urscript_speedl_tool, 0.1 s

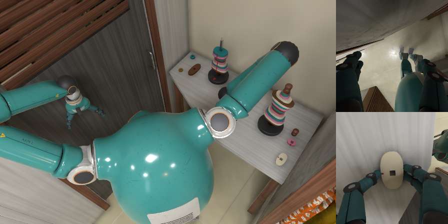R 171 1095 658, 0 100 0, -75 0 -66, 47, tips 0 -32 146, 12 32 147, -12 32 147. L -443 835 554, -10 99 3, 93 8 35, 126, tips 0 75 145, 12 -74 147, -12 -74 147. Base. Camera 1113, -9 82 56, 99 10 0

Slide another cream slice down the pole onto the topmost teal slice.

speedl(in_tool([-0.005, -0.003, 0.007, 0.00, 0.00, 0.00]), a=5) # right
rq_move(191) # right
set_thumb([0.000, 0.111, -0.029]) # right
set_index([0.000, -0.091, -0.019]) # right
set_middle([0.000, -0.092, -0.019]) # right
speedl(in_tool([0.000, 0.000, 0.000, 0.00, 0.00, 0.00]), a=5) # left
rq_move(0) # left
set_thumb([0.000, 0.000, 0.000]) # left
set_index([0.000, 0.000, 0.000]) # left
set_middle([0.000, 0.000, 0.000]) # left
set_base([0.000, 0.000, 0.00])
